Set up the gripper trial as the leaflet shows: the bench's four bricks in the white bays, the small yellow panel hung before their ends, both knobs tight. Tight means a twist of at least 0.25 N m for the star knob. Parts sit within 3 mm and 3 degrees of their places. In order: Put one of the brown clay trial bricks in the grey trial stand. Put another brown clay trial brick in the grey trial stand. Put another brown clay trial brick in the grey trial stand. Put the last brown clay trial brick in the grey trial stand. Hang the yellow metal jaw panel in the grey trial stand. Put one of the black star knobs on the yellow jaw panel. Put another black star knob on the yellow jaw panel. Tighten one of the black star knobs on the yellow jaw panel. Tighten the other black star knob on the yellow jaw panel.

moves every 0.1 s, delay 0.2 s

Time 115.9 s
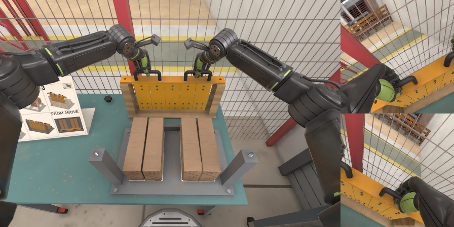C550 R528600390483598499502501600000t516546622i521557624m503549624r488553621l472563609e584564305 L475600391518598499498499400007t515463624i521440625m504441625r488441621l472439609e414548308 E500550

R500495498501501500500
Rr500497499l501496499
L500495498
L499494497
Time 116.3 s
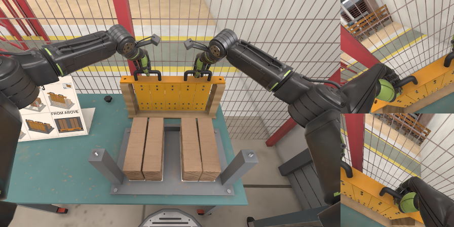C550 R528600390483598500502501600000t516547622i521556624m504549624r488552621l472563609e584564305 L475600391518598499498499400007t515463624i521440625m504441625r488441621l472439609e414548308 E500550

hold
L500494498
L500494498
hold
R500493498 L500492498t504468484r500505498l500504499
R500489498 L500489498
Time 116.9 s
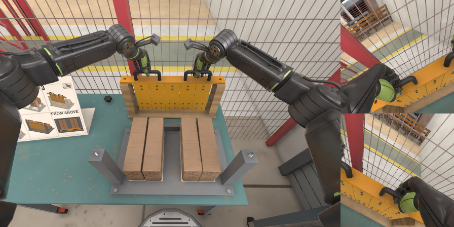C550 R528600390482598500502500600000t516546622i521556624m505548624r487551621l472562609e584564305 L475600391518598499498499400008t515463624i521440625m504441625r488440621l472439609e414548308 E500550

R500479498 L500479497
R500464498 L500465496
R500450498 L500449496
R500444497e490471507 L500444496
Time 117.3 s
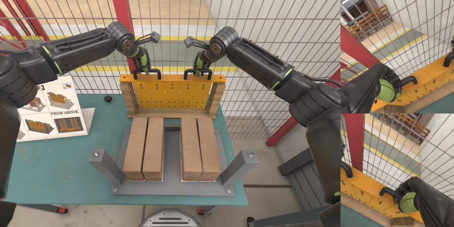C550 R528598390482598500502501600000t516546622i521556624m505548624r487552621l472562609e584563304 L475597391518598499498499400008t515463624i521440625m504441625r487441621l472440609e414546307 E500550

R500446493e493473504 L500446492
R500451486e497476501 L500451485e504488500
R499463474e507485497 L500463474e491484492
R499479460e517495492 L500481460500500500500e480483487
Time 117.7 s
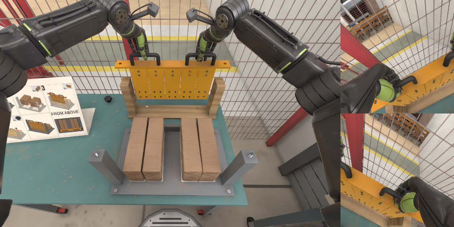C550 R528577389482598500502500600000t516546622i521556624m505548624r487552621l472562609e583553306 L475577390518598499498500400008t515463624i521440625m504441625r487441621l472440609e415538307 E500550

R499490456e520501490 L500490455e477489486
R499496460e516503492 L500496459e483497490
R499496473t503526486i499485494m500493497r501497499e509501495 L500496473e490499494
R499497488e502500499 L500497488e498500499
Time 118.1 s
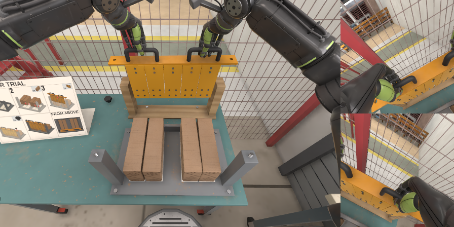C550 R528569375483599500501500600000t516546622i521556624m505548624r487552621l472562609e590550303 L475568376517598500497500400008t515463624i521440625m504442625r487441621l472440609e406532302 E500550

R499497498e498500501 Le503500502
R499497500500501500500e498499501
hold
hold
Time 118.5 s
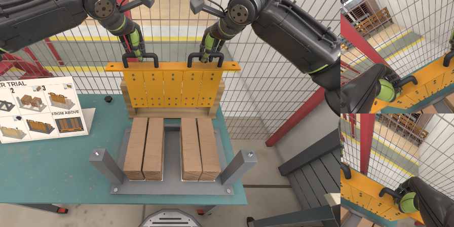C550 R528569369483599500502500600000t516546622i522555624m504548625r488551621l472562609e593550302 L474568370518598499497500400007t515463624i521440625m504442625r487441621l472440609e403532300 E500550

B496500500
B486501500
B471502499
B458504498
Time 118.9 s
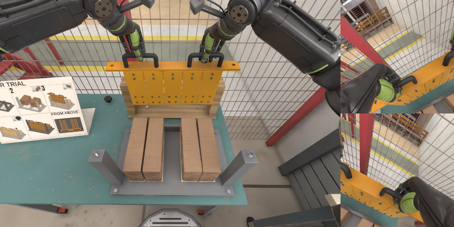C550 R528569368483598500502500600000t516546622i522555624m504548625r488551621l473562609e594550300 L474569369517598499497499400007t515463624i521440625m504442625r487441621l472440609e402532299 E500550

B448505498
Rl502496499 B443505498
B443504498
B448504498
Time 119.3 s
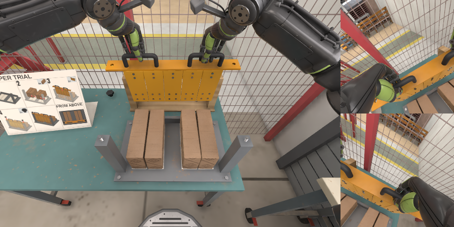C551 R528569367483598500502500600000t516546622i522555624m504548625r488551621l473562609e594550299 L474568368517598499497500400007t515463624i521440625m504442625r487441621l472440609e402531297 E500550

B457504499
Rl501498499 B470503499
R499498504 B485501499
hold
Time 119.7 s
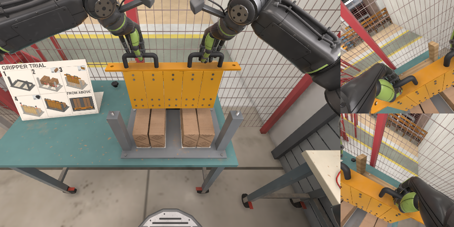C550 R528568369482598500502500600000t516546622i522555624m504548624r488551621l473562609e593550303 L474568370518598499497500400007t515463624i521440625m504442625r487441621l471440609e403532302 E500550

hold
hold
hold
hold
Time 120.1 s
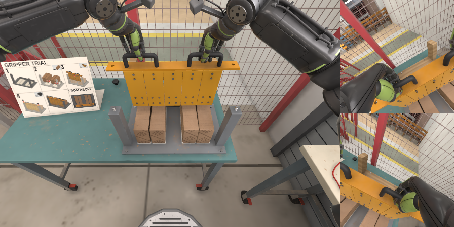C550 R527569370483598500502501600000t516546622i522555624m504548624r488551621l473562609e593550302 L474569371517598499497499400007t515463624i521440625m504442625r487441621l471440609e403532300 E500550

hold
hold
hold
Lt503469484r501505498
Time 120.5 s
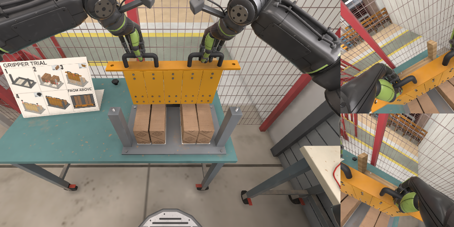C550 R528569369483598500502500600000t516546622i522555624m504548624r488551621l473562609e594550301 L474568369517598499497500400007t515463624i521440625m504442625r487441621l472440609e402532300 E500550

R500496498500500500500 L500496498500500500500
R501496492 L501496492
R502497484 L502497484
R504498475 L503498475
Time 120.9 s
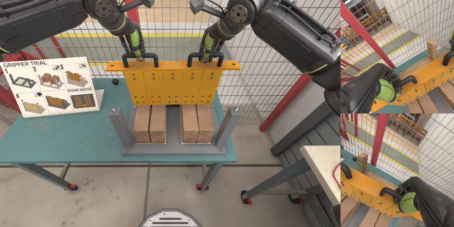C550 R527569369482598500502501600000t516546622i522555624m504548624r488551621l473562609e593550301 L474568369517598499497499400007t515463624i521440625m504442625r488441621l472440609e402532300 E500550

R505499468 L505498469
R504498466i497485493 L504498466
R502497466 L502498466
R500496466500501500500t504525486 L501497466e492497493
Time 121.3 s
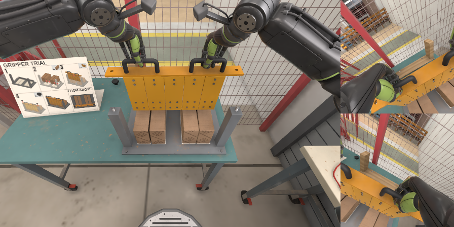C550 R529570360483598500502500600000t516546622i522555624m504548624r488551621l473562608e599552298 L476570361517598499497500400007t515463624i521440625m504442625r488442621l472440609e399532298 E500550

R500496466 L500496466e492495492
R500496466500500500500i501485494 L500496466e492495492
R500496465 L500497465e494496493
R500501469 L500501469e495499495
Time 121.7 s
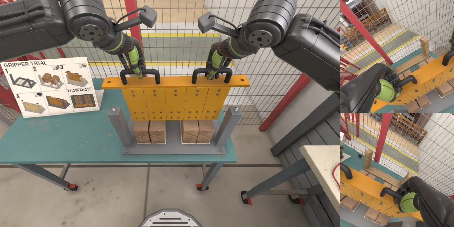C550 R529571346482598500502500600000t515546622i519555624m504548625r488551621l473562608e604553294 L476570347517598499497500400007t515463624i521440625m504442625r488441621l472440609e395531294 E500550

R499509474 L501509475e496503498
R499517484 L500517485e499507501
R499522494 L500523494e500511503
R499523500 L500523500e501512504
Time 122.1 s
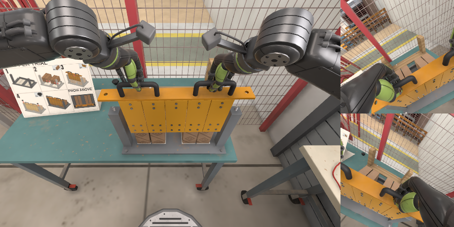C550 R529574334482598500502500600000t515547622i521555624m504548625r488551621l473562608e608554291 L476573334517598500497500400007t515463624i520440625m504442625r488441621l471440609e391531292 E500550

R499520503 L500521503e501511504
R499514505 L500514505e503507504
R499507506 L500507507e504504504
R500502506 L500502507
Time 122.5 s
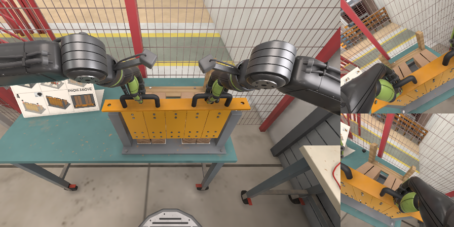C550 R529584333482598500502501600000t515547622i521555624m504548625r488551620l473562608e609559289 L476584333518598499497499400007t515463624i520440625m504442625r488441621l471440609e391536292 E500550

R499500506t505525487 L500500506
R499498504l500498500 L500498504
hold
hold
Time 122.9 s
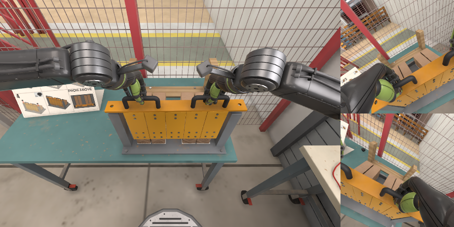C550 R529588336482598500502501600000t516547622i521555624m504548624r488550620l473562608e609561289 L476587337517598499497499400007t515463624i520440625m504442625r488441621l471440609e391538294 E500550

Rl501497499
hold
L501496499
hold
R500497499 L501497499500500501500
R500498499500500501500 L501498499t504470485r500505498l502503499
R500500499 L501499499
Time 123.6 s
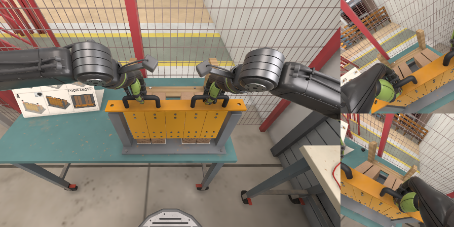C550 R529588336482598500502501600000t516547622i521556625m504548625r488550620l473561608e609561289 L476587337517598499497499400007t514463624i520440625m504442625r488441621l471440609e391538294 E500550

R500502499i499484493 L501500499501499501500
R499503499501501500500 L500502499
R499502499 L500503499
R499502499l500498500 L500503498
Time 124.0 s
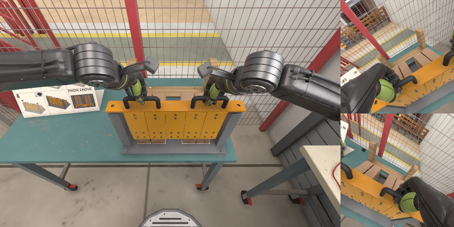C550 R530590337481598499502501600000t516547622i521556625m504548625r488550620l473561608e609562288 L476588337516599499497499400007t515463624i520440625m504442625r487442621l472440609e392538294 E500550

R499503499e499500501 L500503498
R499503499 L500503499
R499502499l501497499 L500503499
R500501498r500499500 L500502499
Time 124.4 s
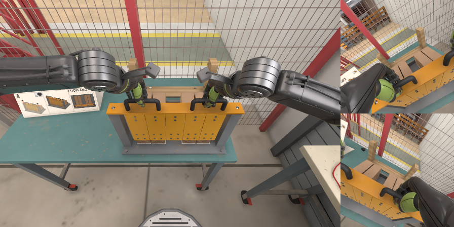C550 R529593337481598500502501600000t516547622i520556624m504548625r488550620l472562609e610563287 L476591337516599499497500400007t515463624i520440625m504442625r487442621l472440609e392540295 E500550

R500501498 L500502498
R499502498 L500503498
Rt505524487r500498499
Rr500497499
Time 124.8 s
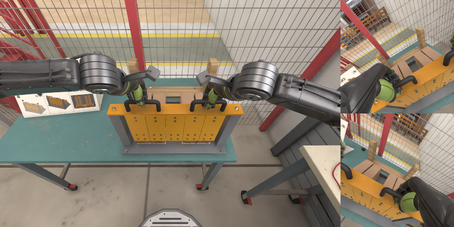C550 R530594337481598501502500600000t516547622i520556625m504548625r488551621l473561608e610564287 L476593338516599500497500400006t515463624i520441625m504442625r487442621l472440609e392541295 E500550

R500501498l500498500 Lt503472488i500516494r501504498l500504499
Rt504525485i500485493r500498500 Lt503474488i500515494m501505498
R500503498t502513494i500493497m500497499r500499500l500499500 L500501499t501488496i499507498m500502500r500501500l500502500
Rt500499500i499500500m500501500r500501500l500501500 L500500499t500501500i499499500m500499500r500499500l500499500
